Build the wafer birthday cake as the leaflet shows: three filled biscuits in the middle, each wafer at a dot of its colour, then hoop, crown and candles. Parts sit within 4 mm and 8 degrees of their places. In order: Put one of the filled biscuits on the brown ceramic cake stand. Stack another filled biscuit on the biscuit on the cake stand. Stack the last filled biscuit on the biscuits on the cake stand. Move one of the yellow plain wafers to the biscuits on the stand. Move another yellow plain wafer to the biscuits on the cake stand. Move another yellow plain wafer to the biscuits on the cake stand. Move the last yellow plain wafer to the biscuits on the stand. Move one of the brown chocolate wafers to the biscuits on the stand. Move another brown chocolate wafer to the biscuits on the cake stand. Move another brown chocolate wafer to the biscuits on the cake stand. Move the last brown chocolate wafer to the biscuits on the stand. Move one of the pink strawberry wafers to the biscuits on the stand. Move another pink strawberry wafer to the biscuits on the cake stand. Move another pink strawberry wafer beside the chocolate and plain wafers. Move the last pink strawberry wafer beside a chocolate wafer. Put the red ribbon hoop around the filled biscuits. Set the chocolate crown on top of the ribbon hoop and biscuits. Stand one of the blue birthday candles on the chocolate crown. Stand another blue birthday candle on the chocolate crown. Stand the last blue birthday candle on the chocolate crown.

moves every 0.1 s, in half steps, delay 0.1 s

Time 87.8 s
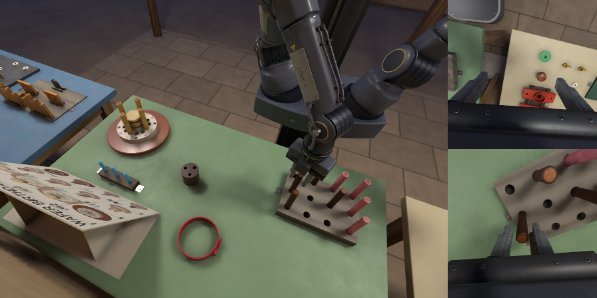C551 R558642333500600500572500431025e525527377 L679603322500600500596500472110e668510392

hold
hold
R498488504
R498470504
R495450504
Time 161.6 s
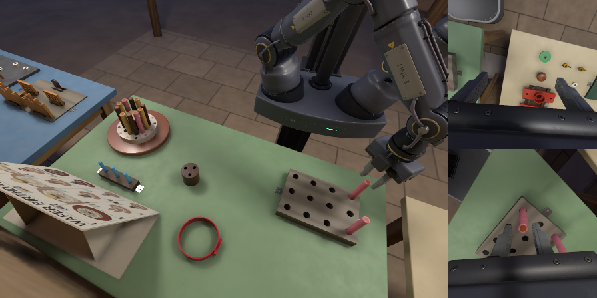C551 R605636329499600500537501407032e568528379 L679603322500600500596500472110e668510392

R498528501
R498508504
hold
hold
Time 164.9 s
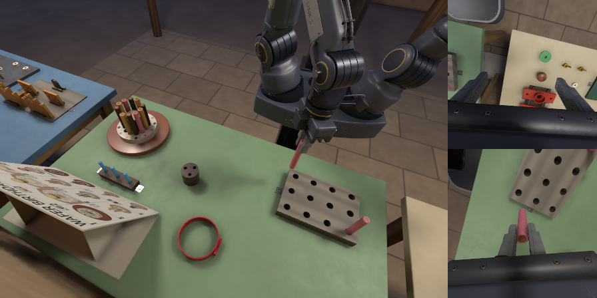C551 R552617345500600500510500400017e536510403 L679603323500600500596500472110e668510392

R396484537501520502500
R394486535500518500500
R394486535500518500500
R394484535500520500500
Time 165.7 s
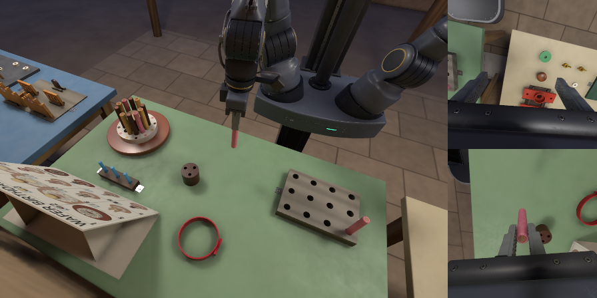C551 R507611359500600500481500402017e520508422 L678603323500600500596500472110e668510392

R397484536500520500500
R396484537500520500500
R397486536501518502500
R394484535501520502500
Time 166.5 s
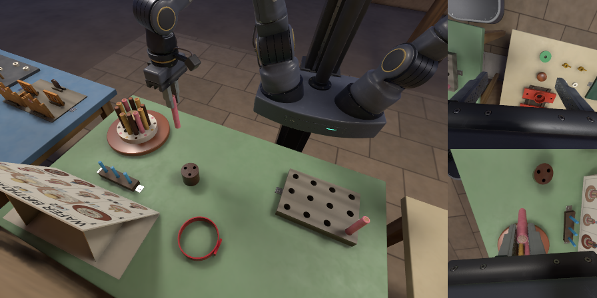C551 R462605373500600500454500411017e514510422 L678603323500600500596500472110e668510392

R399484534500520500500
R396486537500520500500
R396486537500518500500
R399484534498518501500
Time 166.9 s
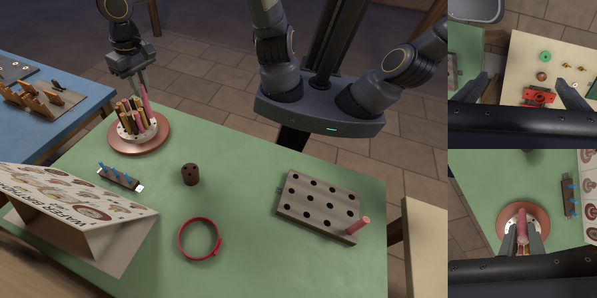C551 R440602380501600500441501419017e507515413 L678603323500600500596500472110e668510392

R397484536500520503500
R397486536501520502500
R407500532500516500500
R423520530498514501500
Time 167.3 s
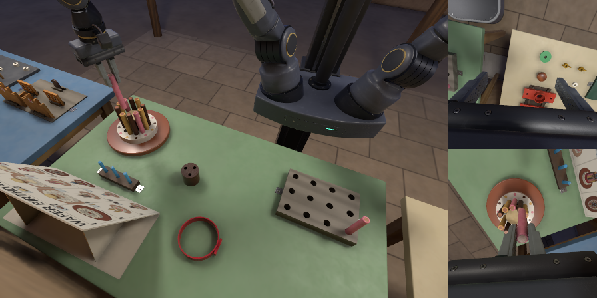C551 R418599386501600501431501428017e495525406 L678603323500600500596500472110e668510392

R449548524500512503500
R481578515500508503500
R502598509498506501500
R506604508
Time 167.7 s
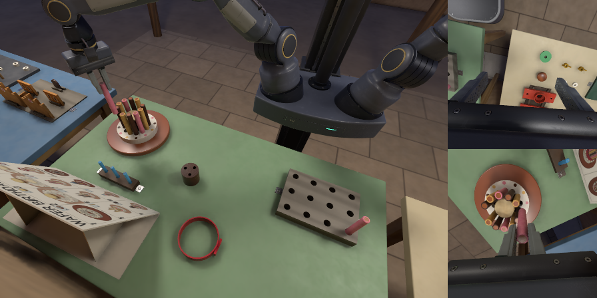C551 R409612390500600500426500433017e485535403 L678603323500600500596500472110e668510392

R506590508
R507566505501500502500
R505538503
R504516502
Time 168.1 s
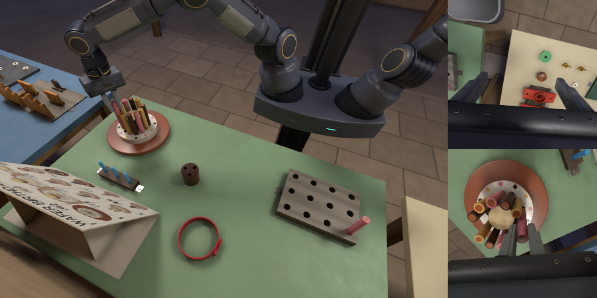C551 R410630392500600500425500434017e482540401 L678603323500600500596500472110e668510392

hold
hold
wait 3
R504496502
hold
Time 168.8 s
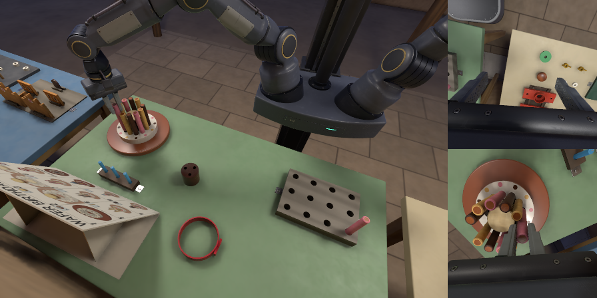C551 R411631392500600500425500434017e482540401 L678603323500600500596500472110e668510392

hold
hold
R501504502
R500508503
R501510504
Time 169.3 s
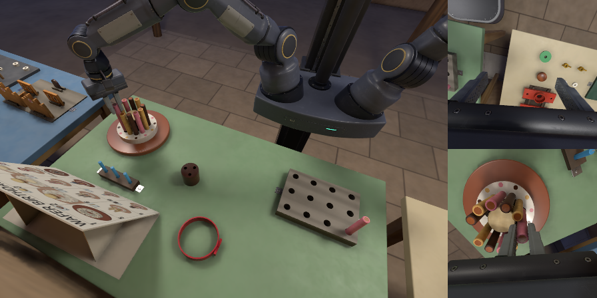C551 R411631392500600500425500434017e482540401 L678603323500600500596500472110e668510392

R501510502
R501518502
R501524502
R501524502
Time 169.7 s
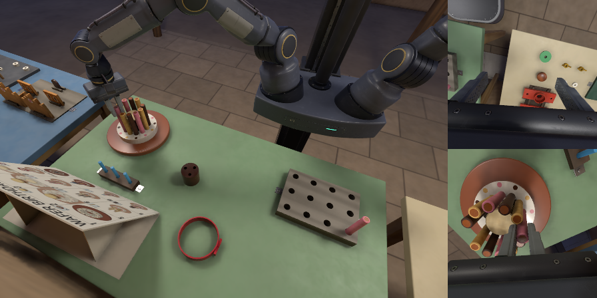C551 R411635392500600500425500434017e481542401 L678603323500600500596500472110e668510392

R501518502
R501510502
hold
hold
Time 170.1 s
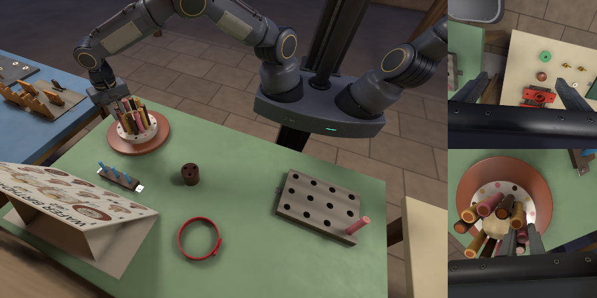C551 R411638392500600500425500434017e480543400 L678603323500600500596500472110e668510392

R503498500500500500515
hold
hold
hold
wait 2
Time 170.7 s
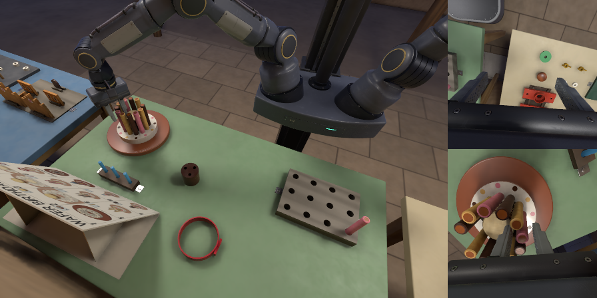C551 R411638392500600500425500434032e480543400 L678603323500600500596500472110e668510392

R501496502
R501478502
R503456503
R510434497
R524424491500498500500
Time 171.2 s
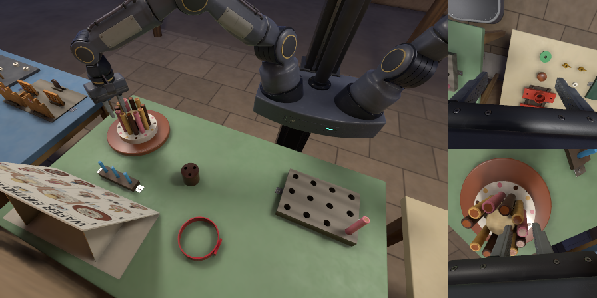C551 R411633392500600500425500434032e481541401 L678603323500600500596500472110e668510392

R549444478500496500500
R574470465500492500500
R591490456500488500500
R597498454500484500500
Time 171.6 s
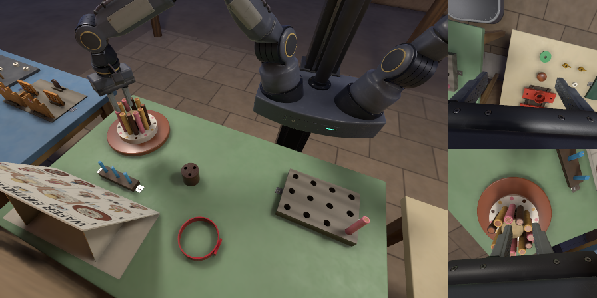C551 R423623386499600500428500431032e490531402 L678603323500600500596500472110e668510392

R600500451499480498500
R600500451499480498500
R600500451502480499500e551470499
R599500450502478499500
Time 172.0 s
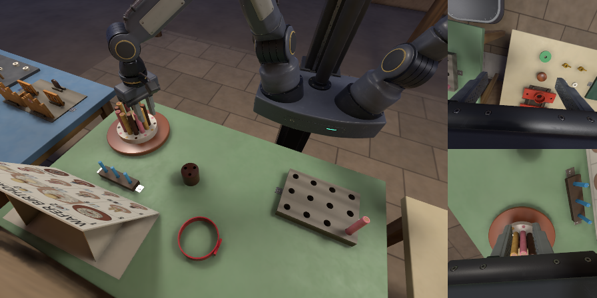C551 R444623375500600500438499422032e502521403 L678603323500600500596500472110e668510392

R601502450500478500500
R598502453500480500500
R600502451500478500500
R597500451499478498500
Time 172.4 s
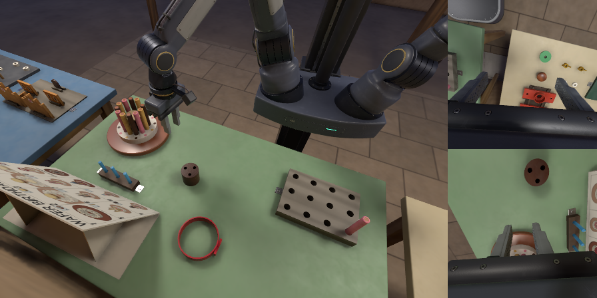C551 R465624365499600500451500413032e511516404 L678603323500600500596500472110e668510392

R600500451499480498500
R600500451500480500500
R600502451500478500500
R598502453500478497500
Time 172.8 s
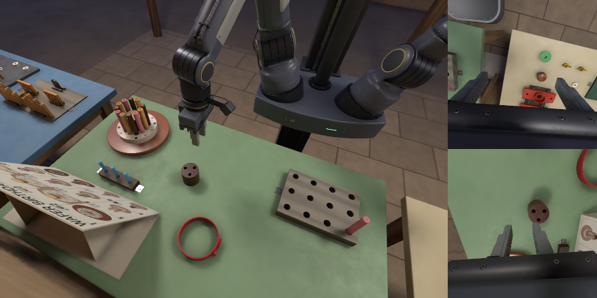C551 R487624354499600500466500406032e519513403 L678603323500600500596500472110e668510392

R598502453500480497500
R598502453500478500500
R600500451500478500500
R600500451499478498500
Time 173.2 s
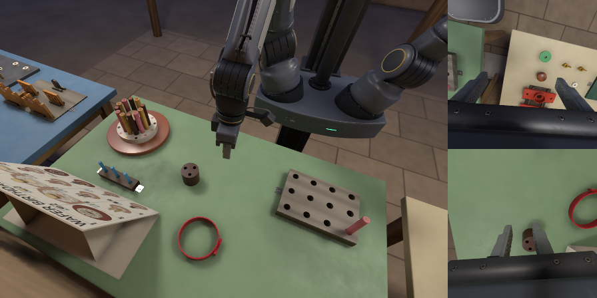C551 R508625344499600500482500402032e526513399 L678603323500600500596500472110e668510392

R600502451499478498500
R597502451500478500500
R600500451500480500500
R597500451499480498500
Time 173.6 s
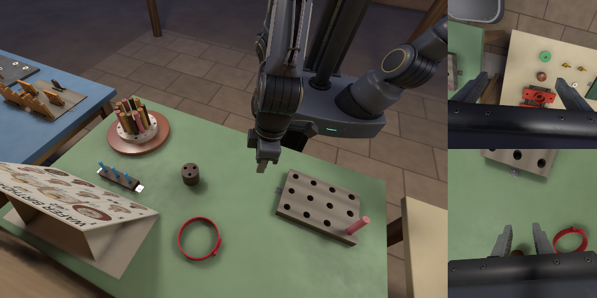C551 R529625333499600501497501400032e535515393 L679603323500600500596500472110e668510392

R600502451499478498500
R598502453499478498500
R597500451500478500500
R599500450500478500500
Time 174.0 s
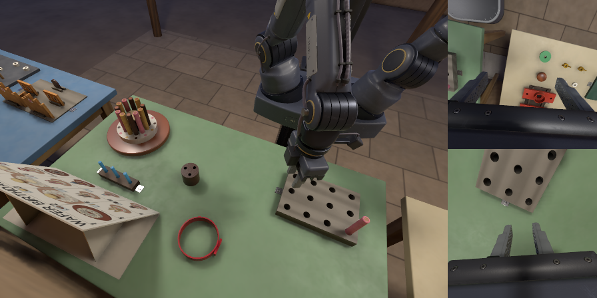C551 R551626323500600500513500401032e545518386 L679603323500600500596500472110e668510392

R596502452499480498500
R594502454499480498500
R597500454499480498500
R597502454499484498500
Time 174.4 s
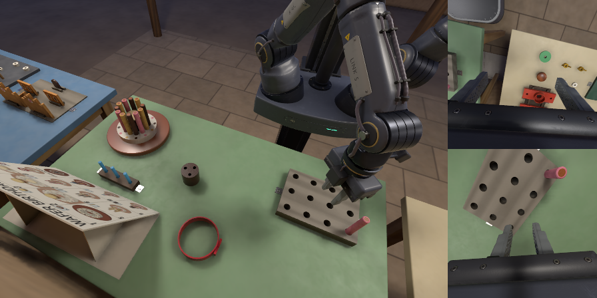C551 R572626312500600501529501404032e555525378 L679603323500600500596500472110e668510392

R591506456499488498500
R581516459500492500500
R555540473
R530564486
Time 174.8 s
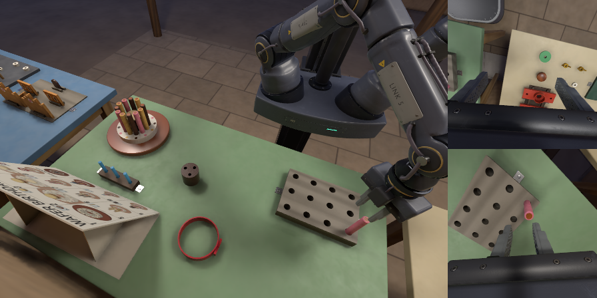C551 R591629303500600501536501407032e566536370 L679603323500600500596500472110e668510392

R509566495497500500500
R500550500
R498528504
hold
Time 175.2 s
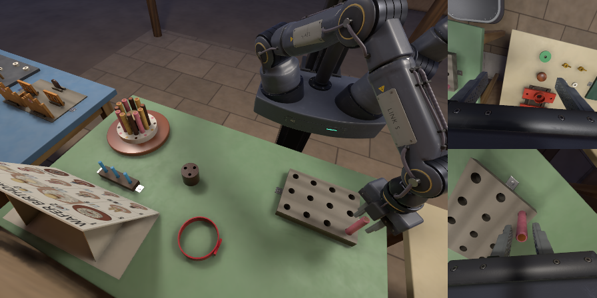C551 R593641301499600500536500407032e570543366 L679603323500600500596500472110e668510393

hold
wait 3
R497498503
R494498502
hold
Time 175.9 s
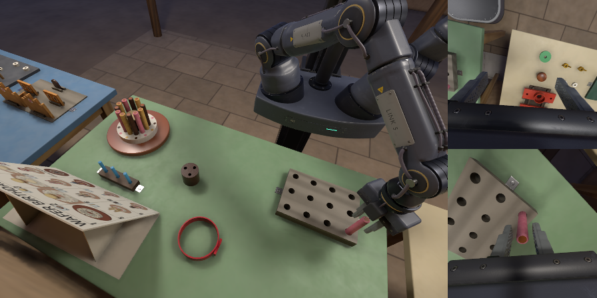C551 R593642302500600500536500407032e570544366 L679603323500600500596500472110e668510392

hold
R500500503
hold
R500498503500500500483
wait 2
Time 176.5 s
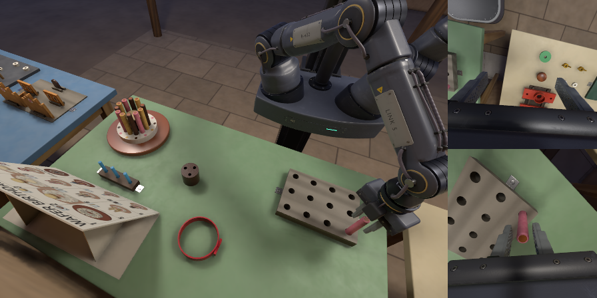C551 R593642302499600500536500407032e570544366 L679603323500600500596500472110e668510392

hold
hold
hold
R498490501
R498472501
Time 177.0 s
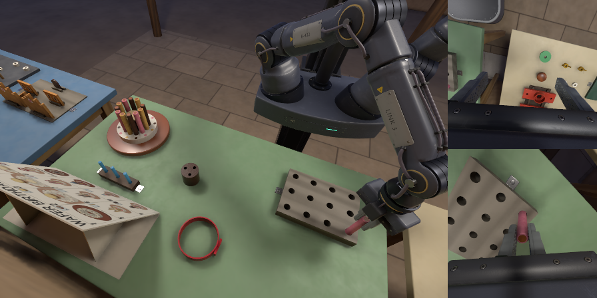C551 R593642302499600500536500407017e570544366 L679603323500600500596500472110e668510392

R497448505
R494426508
R476428518
R450446534500502500500
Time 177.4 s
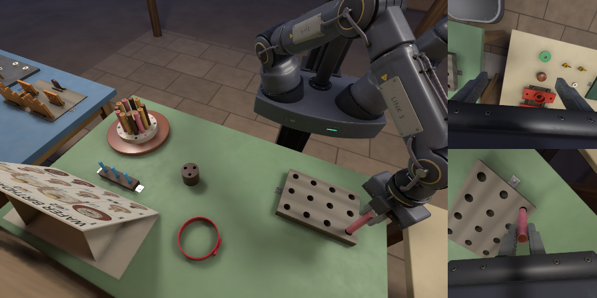C551 R592632302500600500536500407017e568539369 L679603323500600500596500472110e668510392

R427466550500508500500
R418478557500512500500
R409482562500516500500
R410484564502518499500
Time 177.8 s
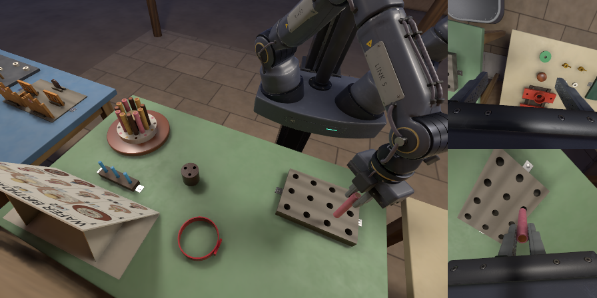C551 R579624311500600499531500405017e560527377 L679603323500600500596500472110e668510392

R409486562502520499500
R407484564500520500500
R407484564501520502500
R410484564501520502500
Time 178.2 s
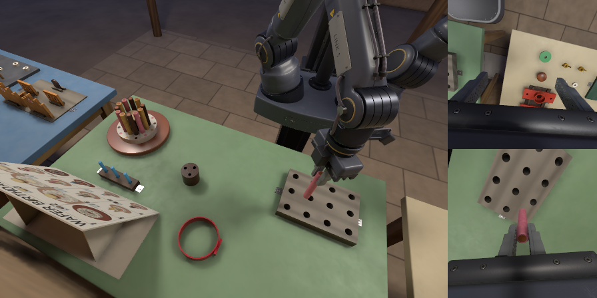C551 R559621323500600500518499402017e549517388 L679603322500600500596500472110e668510392

R409484562501522502500
R409484562500522500500
R409486562500520500500
R409486562500520500500
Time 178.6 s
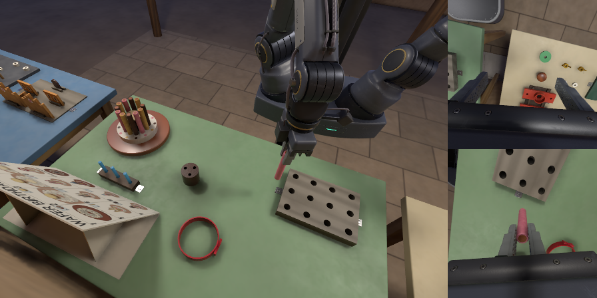C551 R540617336500600500502500400017e539511399 L679603323500600500596500472110e668510392

R410484561501520502500
R409484562501520502500
R409486562501520502500
R409486562500520500500
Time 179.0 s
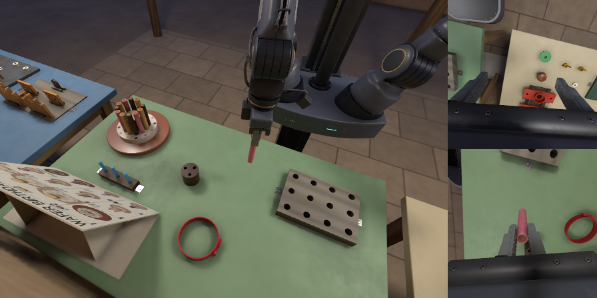C551 R520614349500600500487500401017e529508411 L679603323500600500596500472110e668510392

R410484561500520500500
R409484562501520502500
R412486563501520502500
R409484562500520500500
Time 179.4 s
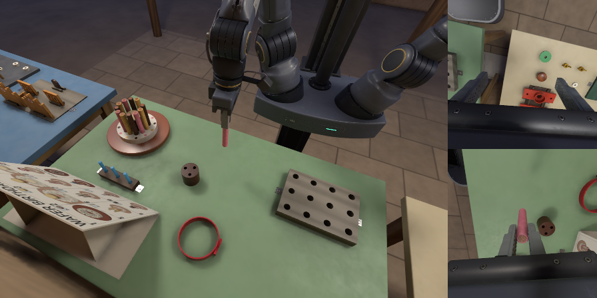C551 R501611361500600500473500404017e522508422 L678603323500600500596500472110e668510392

R409484562500520500500
R410486561501520502500
R412486563501522502500
R412484563500522500500
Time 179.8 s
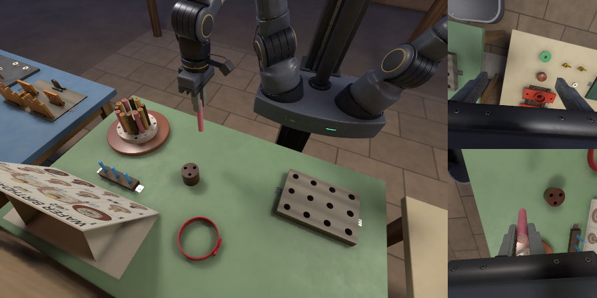C551 R481609374500600500459500409017e518509430 L678603323500600500596500472110e668510392

R410484564500520500500
R409486562501520502500
R409486562501520502500
R410484561500520500500
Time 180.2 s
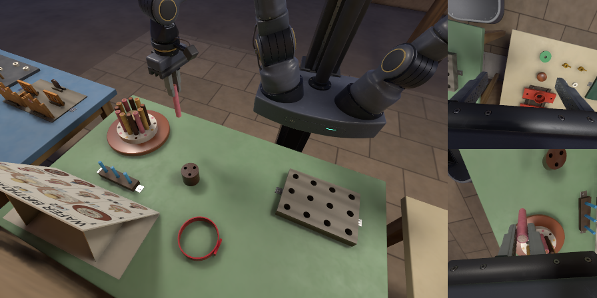C551 R462605387500600500445500417017e516509429 L678603323500600500596500472110e668510392

R410484561500520500500
R410486561500520503500
R413494558500520503500
R424508552500516500500
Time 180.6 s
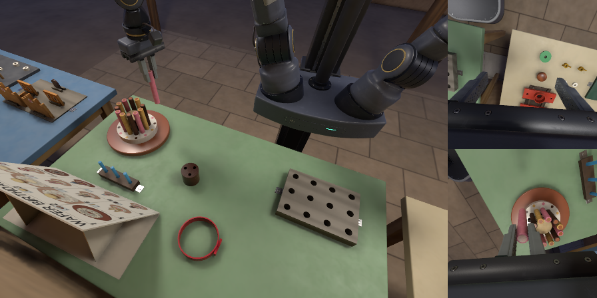C551 R442602399500600500433500426017e511512420 L678603323500600500596500472110e668510392

R441534538500512500500
R460566520501510502500
R478588505
R489602499
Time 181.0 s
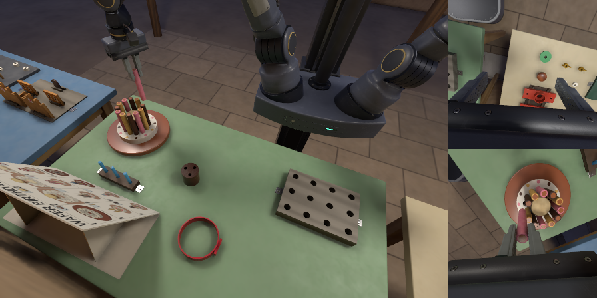C551 R429609407500600500426500433017e500519411 L678603323500600500596500472110e668510392

R495590497498502501500
R497564497
R500540497
R500516500
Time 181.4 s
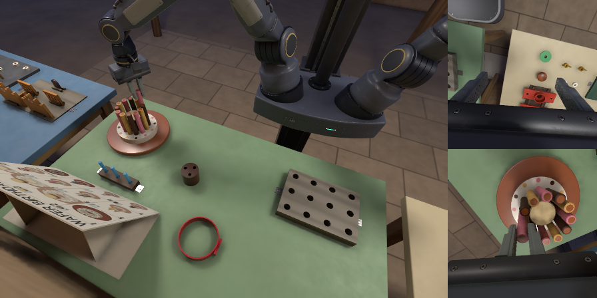C551 R427628406500600500425500434017e493527405 L678603323500600500596500472110e668510392

hold
hold
hold
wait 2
R503498500
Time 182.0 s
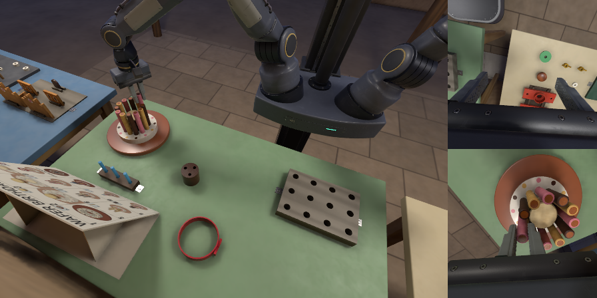C551 R427631406500600500425500434017e492528404 L678603323500600500596500472110e668510392

hold
R504498502
hold
hold
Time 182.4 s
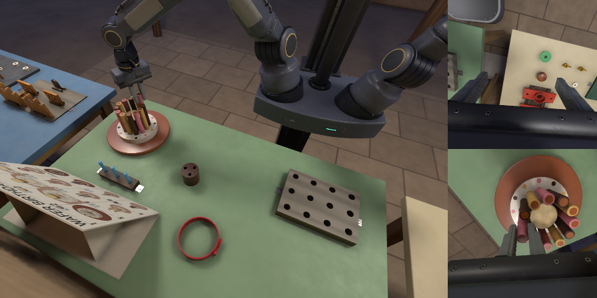C551 R427631406500600500425500434017e492528404 L678603323500600500596500472110e668510392

R503502500
R503506500
R503510500
R503512503
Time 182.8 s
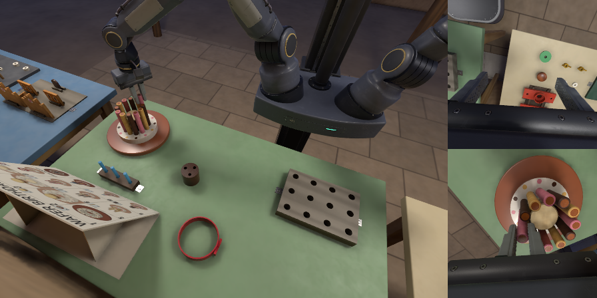C551 R427632406500600500425500434017e492528404 L678603323500600500596500472110e668510392

R503518503e493510488
R501522502
R500522500
R501520502
